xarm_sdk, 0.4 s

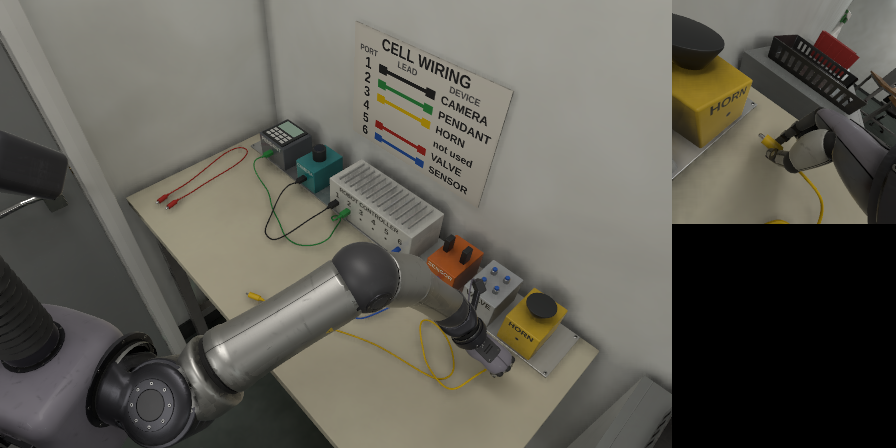R 423 -590 49, 29 -16 -94, -48 -88 0, 3, tips 15 28 104, 13 49 106, 6 38 52, -8 36 47. Base. Camera -87 -435 905, 65 23 -72, 33 -94 -1
arm.set_servo_cartesian([422.7, -589.9, 49.3, 179.9, -19.7, -28.5])
arm.set_gripper_position(31)
arm.move_thumb(14.9, 28.1, 104.1)
arm.move_index(13.2, 49.4, 105.5)
arm.move_middle(5.6, 38.0, 52.2)
arm.move_ring(-8.2, 35.8, 46.6)
base.move(0.0, 0.0, 0.0)

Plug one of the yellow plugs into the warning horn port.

arm.set_servo_cartesian([451.2, -604.7, 50.7, 179.9, -18.8, -23.3])
arm.set_gripper_position(0)
arm.move_thumb(14.7, 38.2, 100.9)
arm.move_index(15.1, 38.4, 101.6)
arm.move_middle(5.5, 38.0, 52.2)
arm.move_ring(-8.2, 35.9, 46.5)
base.move(0.1, 0.2, 0.0)
